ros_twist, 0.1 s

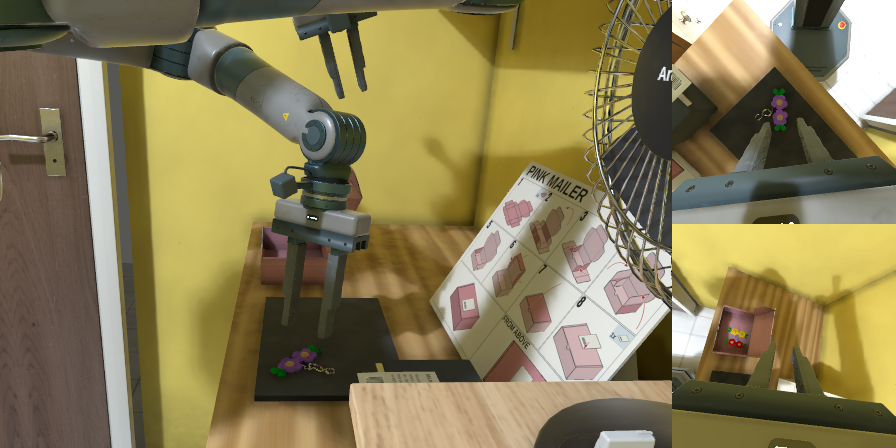R 726 -7 368, 52 9 -85, 68 -64 34, 30. L 467 -158 59, -16 -1 -99, -17 99 1, 48. Base. Camera -41 -614 416, 74 60 -30, 64 -77 5

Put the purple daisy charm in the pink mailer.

right_twist: {linear: {x: 0.000, y: 0.000, z: 0.000}, angular: {x: 0.00, y: 0.00, z: 0.00}}
right_gripper: {position: 0.030}
left_twist: {linear: {x: -0.005, y: -0.006, z: -0.003}, angular: {x: 0.00, y: 0.00, z: 0.00}}
left_gripper: {position: 0.048}
cmd_vel: {linear: {x: 0.000, y: 0.000}, angular: {z: 0.00}}
